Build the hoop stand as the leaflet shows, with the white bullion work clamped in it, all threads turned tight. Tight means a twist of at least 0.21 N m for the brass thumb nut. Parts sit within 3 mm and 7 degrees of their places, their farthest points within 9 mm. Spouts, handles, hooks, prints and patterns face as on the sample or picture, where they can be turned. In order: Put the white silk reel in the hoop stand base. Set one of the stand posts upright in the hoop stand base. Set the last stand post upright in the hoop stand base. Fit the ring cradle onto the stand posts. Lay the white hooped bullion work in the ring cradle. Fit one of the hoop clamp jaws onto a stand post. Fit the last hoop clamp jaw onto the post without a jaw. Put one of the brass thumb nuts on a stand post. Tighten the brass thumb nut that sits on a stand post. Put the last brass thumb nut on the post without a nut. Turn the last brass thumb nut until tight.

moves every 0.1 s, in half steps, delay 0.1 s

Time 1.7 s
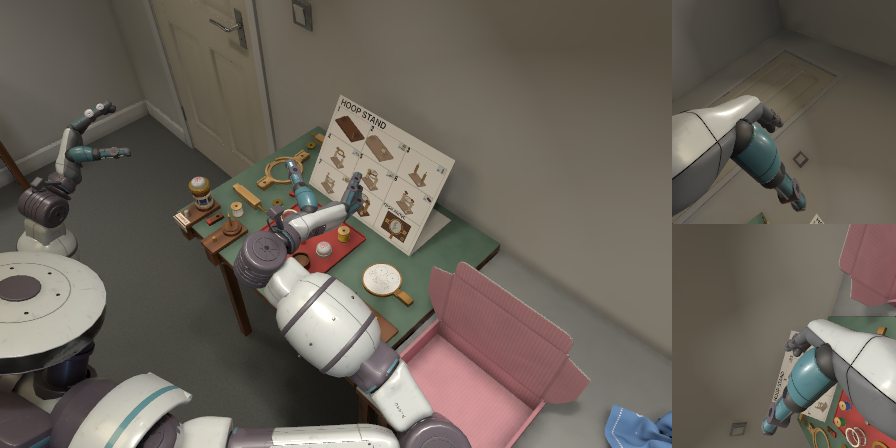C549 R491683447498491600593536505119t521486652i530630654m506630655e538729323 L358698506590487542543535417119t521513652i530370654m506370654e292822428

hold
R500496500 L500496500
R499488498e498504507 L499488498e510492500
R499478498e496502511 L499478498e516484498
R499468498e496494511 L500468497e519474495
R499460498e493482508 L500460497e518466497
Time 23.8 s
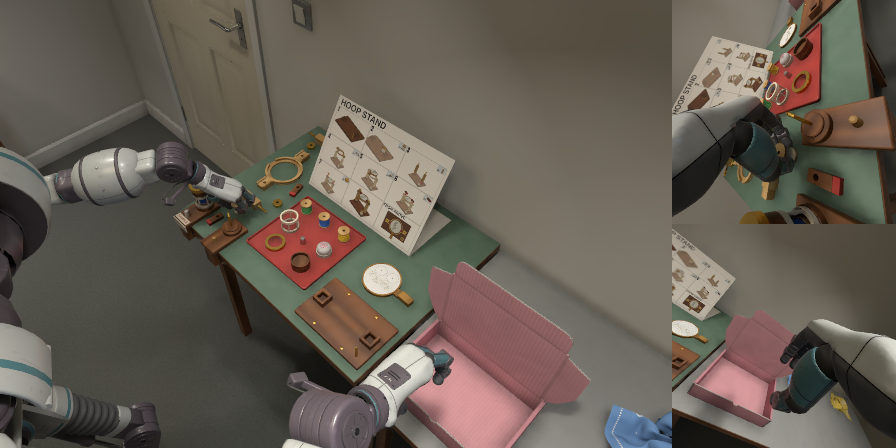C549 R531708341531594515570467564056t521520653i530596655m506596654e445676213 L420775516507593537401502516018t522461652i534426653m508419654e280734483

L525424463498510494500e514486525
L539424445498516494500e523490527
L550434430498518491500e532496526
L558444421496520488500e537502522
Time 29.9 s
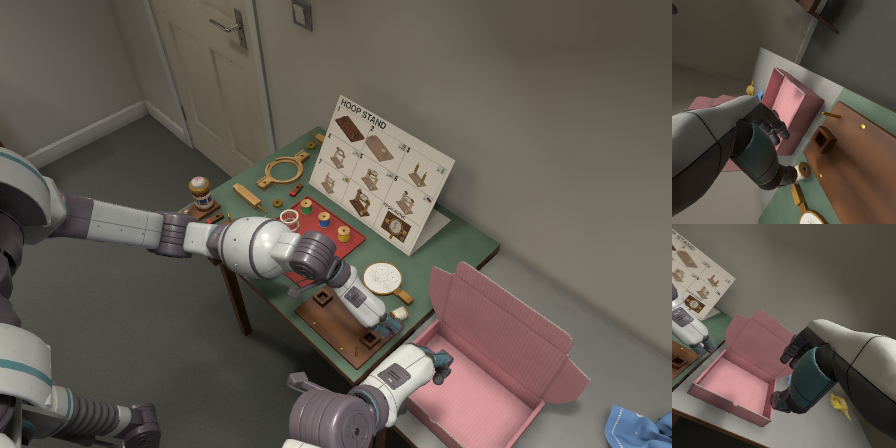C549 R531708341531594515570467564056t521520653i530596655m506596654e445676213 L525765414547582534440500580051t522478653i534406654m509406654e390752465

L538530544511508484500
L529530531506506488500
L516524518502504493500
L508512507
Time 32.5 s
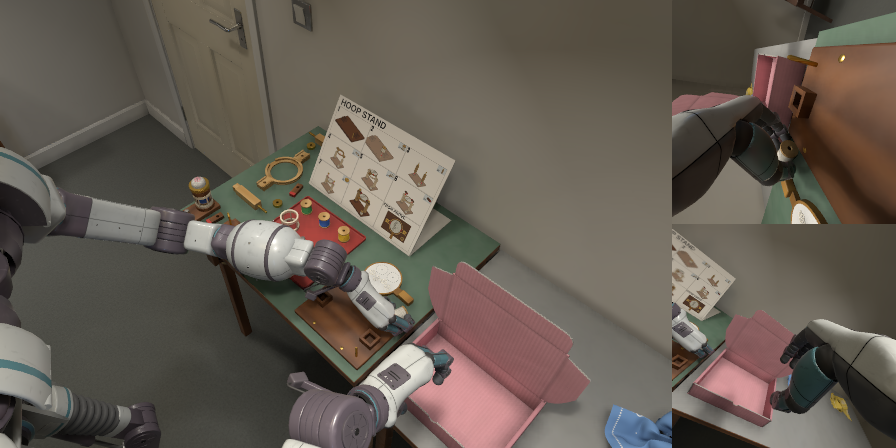C549 R531708341531594515570467564056t521520653i530596655m506596654e445676213 L534781424557574535446501584031t522469653i533415654m509418654e387752468

Lt499497500i500504500m500505500
Lt500497500i500504500m500505500
Lt500501500i500505500m500500499
Li500505500m500499500
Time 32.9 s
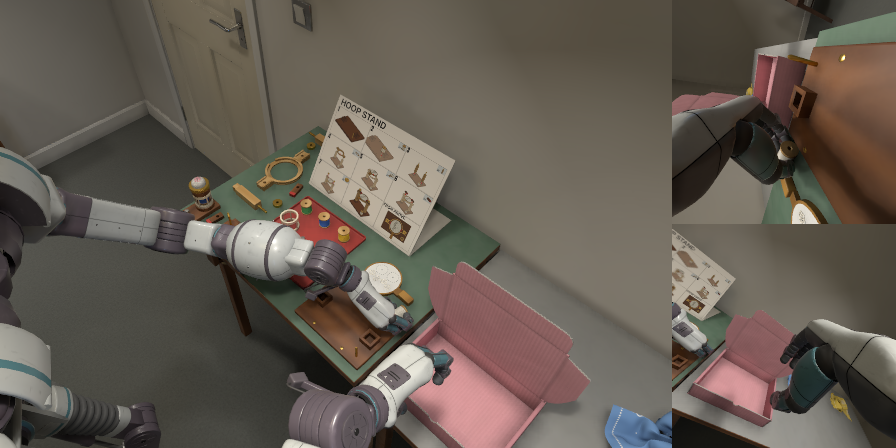C549 R531708341531594515570467564056t521520653i530596655m506596654e445676213 L534781424557574535446501584025t521467653i534419655m509423655e387752468

Lt500497500i500501500m500502500
Lt501490498i500502499m500506499
Lt501484496i499504498m499508497
Lt501483496i499506498m499508497
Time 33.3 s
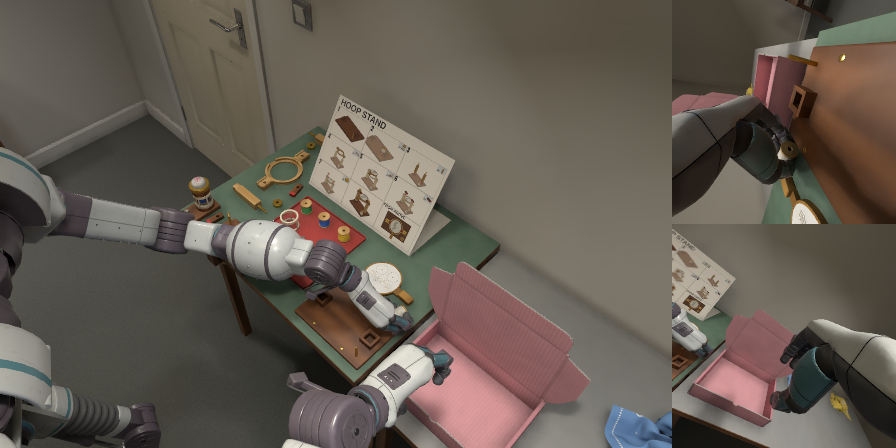C549 R531708341531594515570467564056t521520653i530596655m506596654e445676213 L534781424557574535446501584024t521467653i533421655m509423655e387752468

L500502500i499507498m499509496
hold
hold
L500484500500500503500
L500468500496500505500
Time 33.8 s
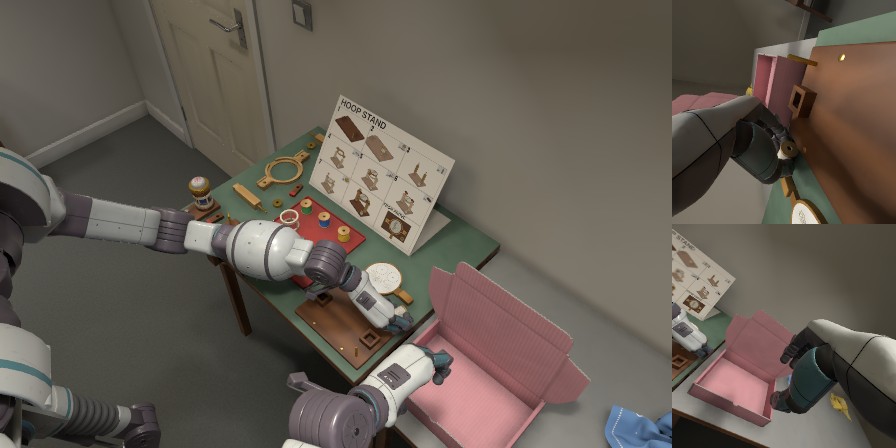C549 R531708341531594515570467564056t521520653i530596655m506596654e445676213 L534781424556575535446501584022t521465653i533421654m509424655e387752469

L502456499491498512500t501488497i500505498m500508497
L498460497486496521500t501490498i500504499m500506498
L496462491481496527500t501489498i500505499m500507498
L492466489479496531500t501487497m499508497
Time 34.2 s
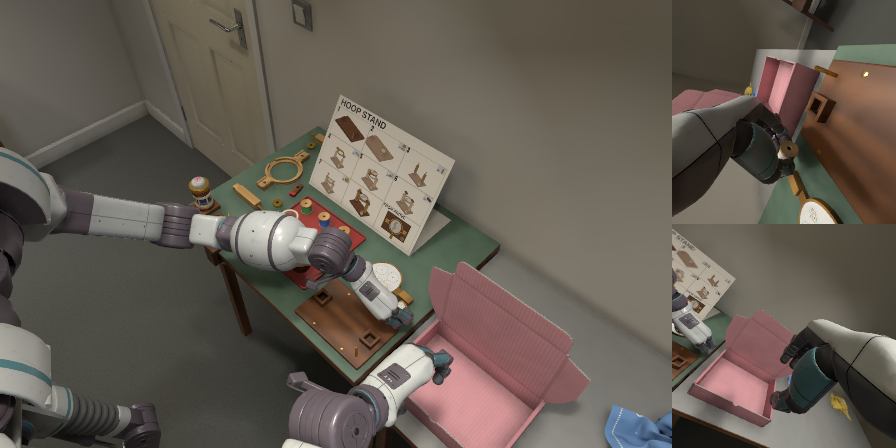C549 R531708341531594515570467564056t521520653i530596655m506596654e445676213 L533774423548582531445501584023t522466653i534421654m509423655e391748470

L489468486477496533500t501486496i499507498
L488468484475496534500t501485496m499509496
L485472481475494534500
L485474481475494534500
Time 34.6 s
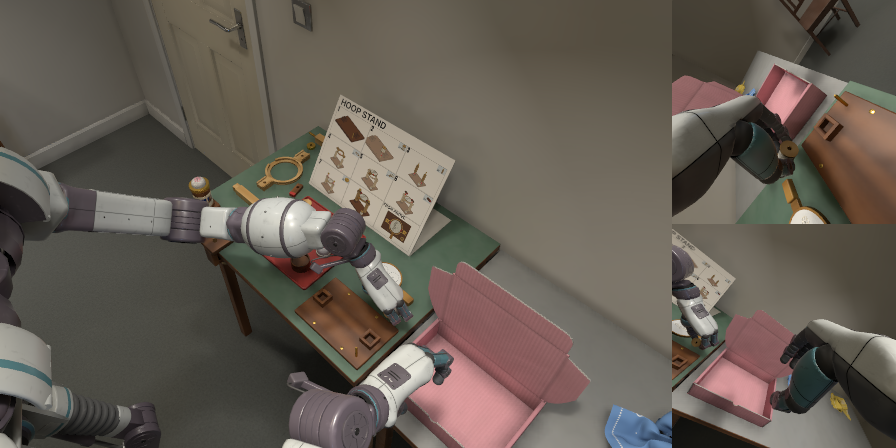C549 R531708341531594515570467564056t521520653i530596655m506596654e445676213 L530768419528594518443502582022t522465653i533421654m509424655e398744470

L483478481475494534500
L483478481474496532500
L481484479474496532500
L481488479474496532500t500487497i499505499m500507497
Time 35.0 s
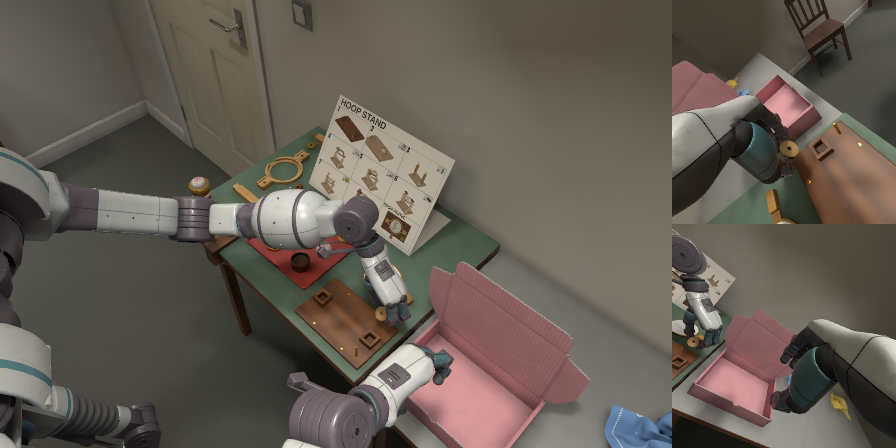C549 R531708341531594515570467564056t521520653i530596655m506596654e445676213 L524764414503600499439502579022t522465653i533421654m509424655e406740466

L483486478474496532500t500490498i500504499m500506498
L480488477474496532500
L479492479474494532500
L477496477474494532500
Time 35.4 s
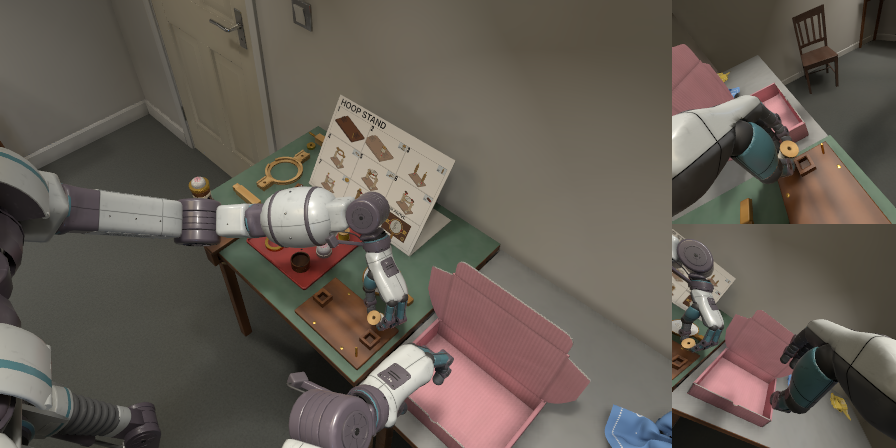C549 R531708341531594515570467564056t521520653i530596655m506596654e445676213 L520761409484597483437503577023t522466653i534421654m509424655e409739464

L479498479473496531500
L480500477473496531500
L479504476473496531500e504502492
L477506477473494531500t500489497e500500500
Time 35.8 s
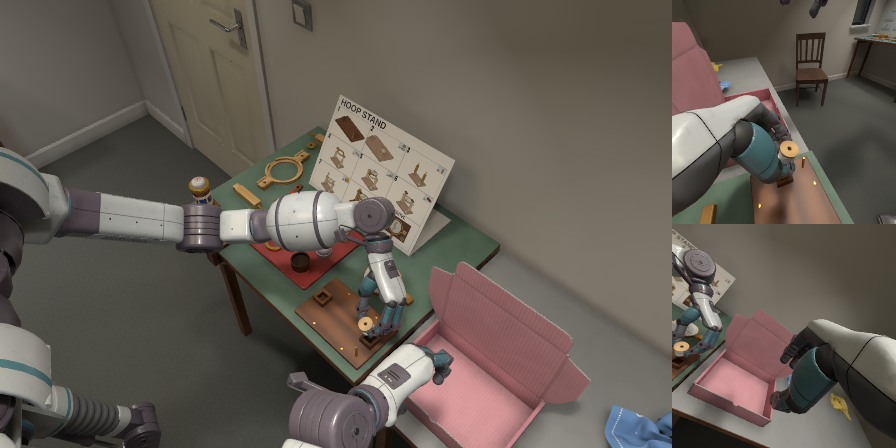C549 R531708341531594515570467564056t521520653i530596655m506596654e445676213 L515760404465587465434503575023t522466653i534421654m510424655e411740459

L479508483475496527500
L482514483478496524500i499504499
L486522485482496519500m499506497
L490526487487498515500
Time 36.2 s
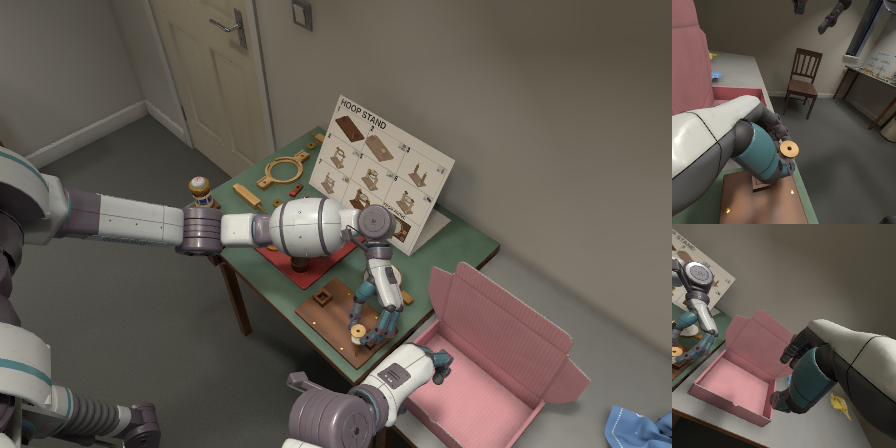C549 R531708341531594515570467564056t521520653i530596655m506596654e445676213 L510762399450571450431502572023t522466653i534421654m509424655e410742457

L494520492492500509500
hold
hold
L498500501
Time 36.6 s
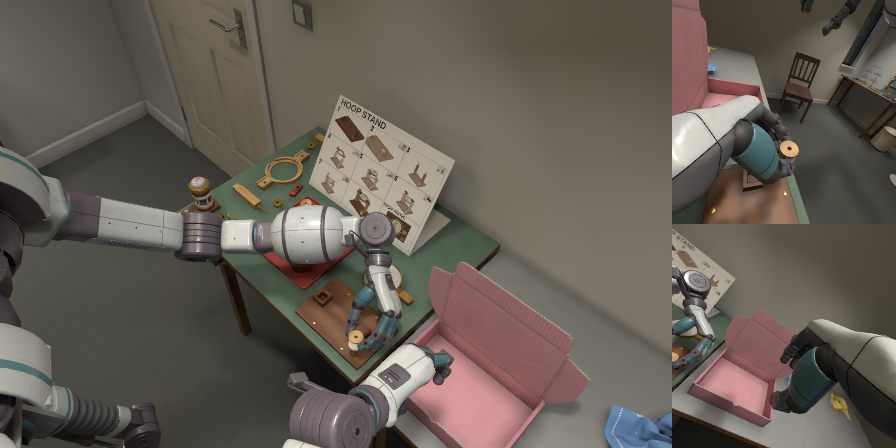C549 R531708341531594515570467564056t521520653i530596655m506596654e445676213 L509765398448567447431502572023t522466653i534421654m509424655e410743455

hold
hold
hold
L502504499500498497500
L502506499502498496500
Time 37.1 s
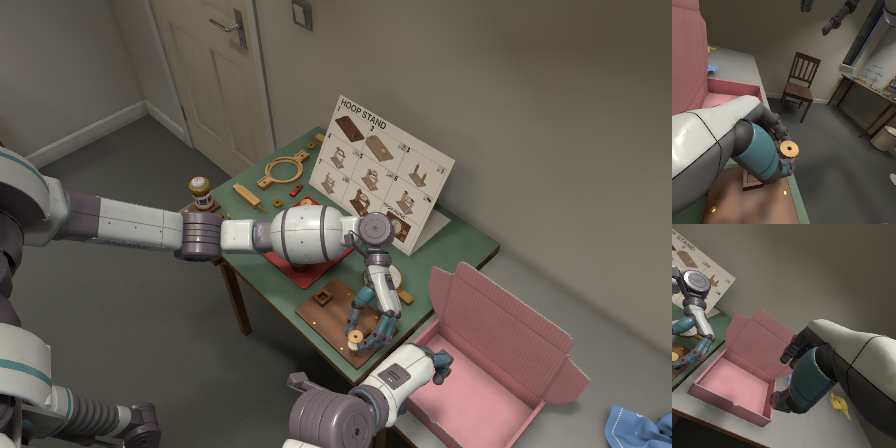C549 R531708341531594515570467564056t521520653i530596655m506596654e445676213 L509765398448567447431502572023t522466653i534421654m509424654e410743455

L502510499504498495500
L502508499504498495500
L500510500
L500510500
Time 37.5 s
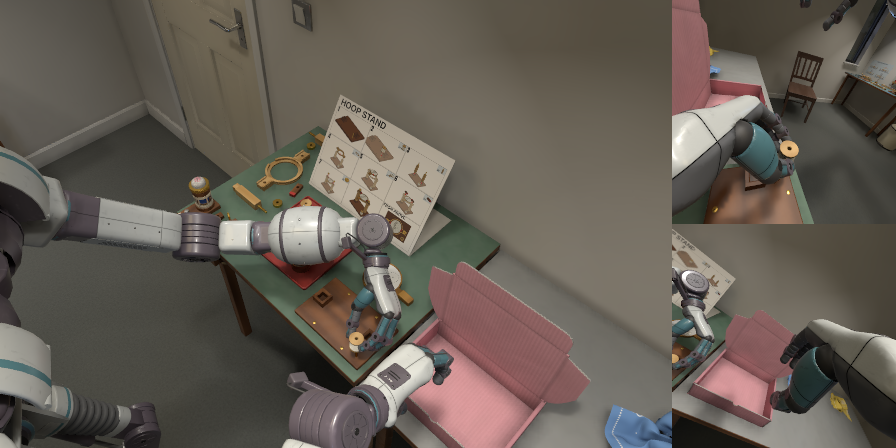C549 R531708341531594515570467564056t521520653i530596655m506596654e445676213 L510767398451570448430503571023t522466653i534421654m509424654e409744455

L500510500
L500508500
L500508500
L500508500
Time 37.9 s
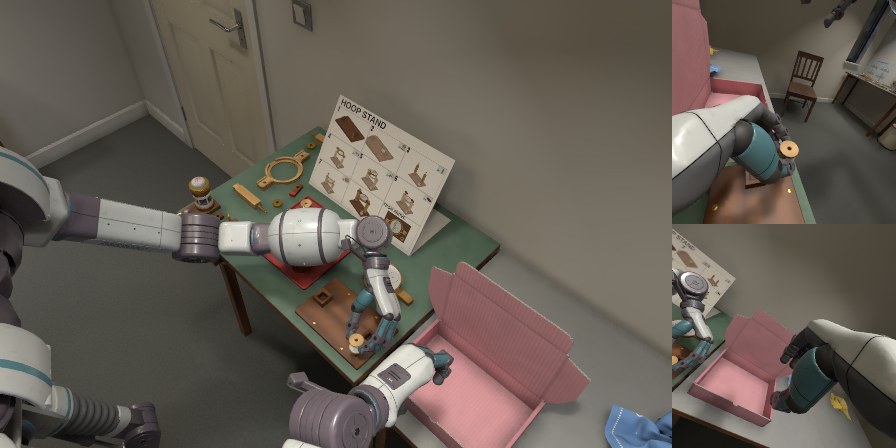C549 R531708341531594515570467564056t521520653i530596655m506596654e445676213 L510768398451570448430503571023t522466653i534421654m509424654e409745455

L500510500
L500512500
L500512500
L500512500
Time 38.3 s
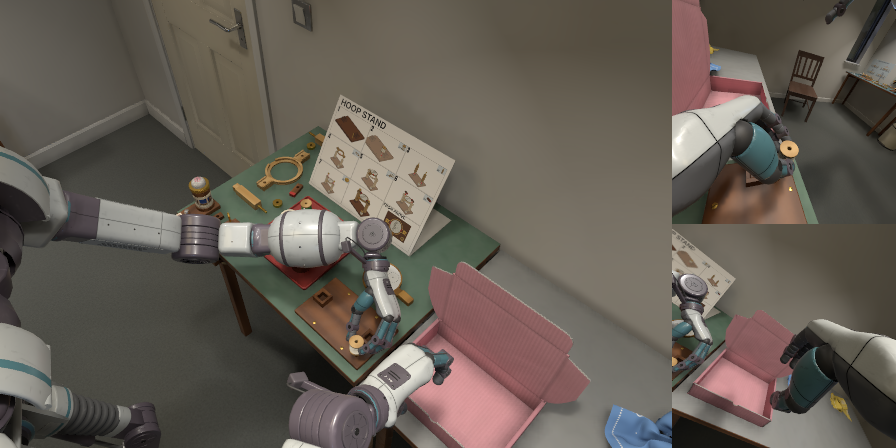C549 R531708341531594515570467564056t521520653i530596655m506596654e445676213 L510771398451570448430504571023t522466653i534421654m509424654e408745455

L500512500
L500512500
L500512500
L500512500
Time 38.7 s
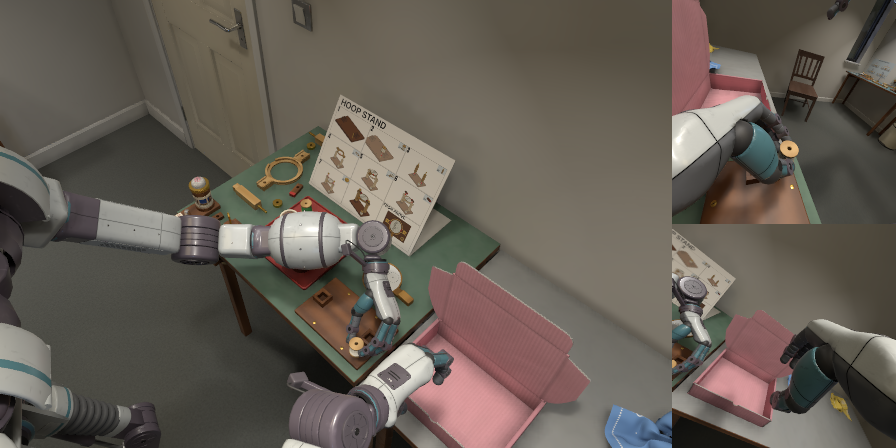C549 R531708341531594515570467564056t521520653i530596655m506596654e445676213 L510773398451570448430504571023t522466653i534421654m509424654e408745454

L500514500
L500512500
L500512500
L500512500
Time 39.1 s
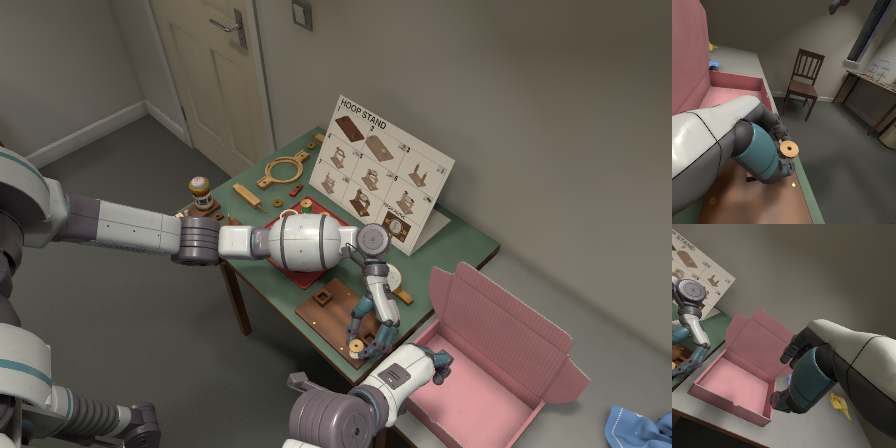C549 R531708341531594515570467564056t521520653i530596655m506596654e445676213 L510776398451570448430504571023t522466653i534421654m509424654e408746454

L500512500
L500512500
L500512500
L500510500
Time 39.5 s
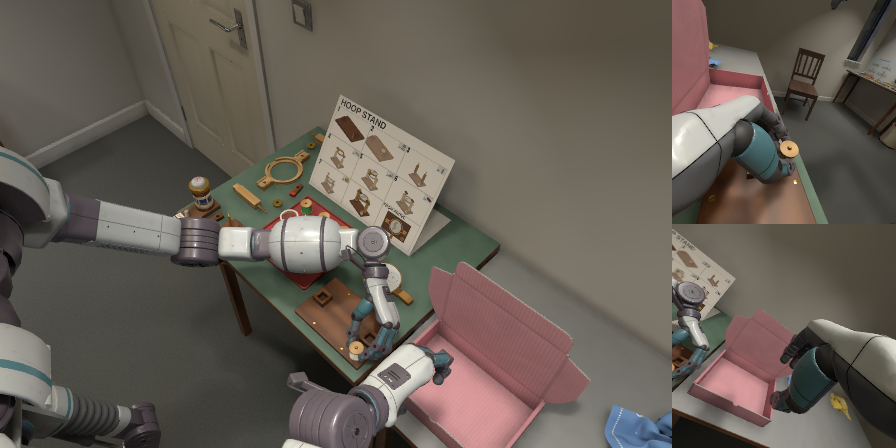C549 R531708341531594515570467564056t521520653i530596655m506596654e445676213 L510778398451570448430503571023t522466653i534421654m509424654e408746453

L500506500
Lt499489498i499505499
Lt499487497m500507498
Lt500486496i499506498m500508497
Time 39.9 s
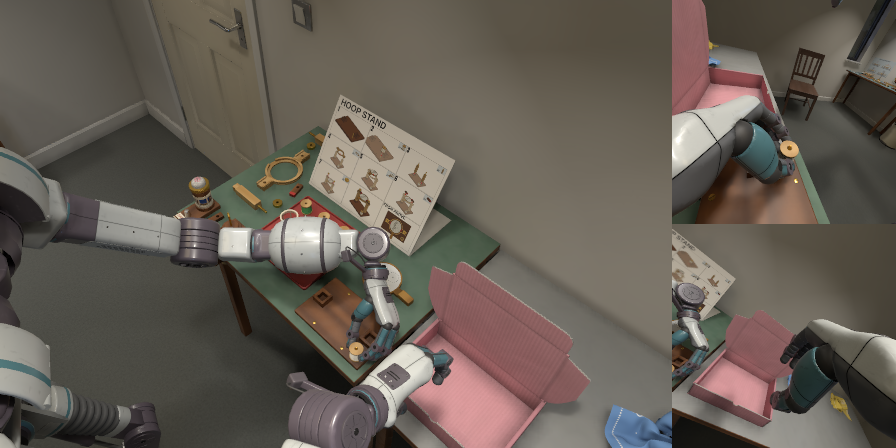C549 R531708341531594515570467564056t521520653i530596655m506596654e445676213 L510779398451570448430504571022t521466653i533421655m509424654e408746453

Lt500485496i499507498
L500500500
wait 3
Lt500491498i500504499m499505498
Lt500498500i500501500m500501500
Lt500501500i500499500m500499500
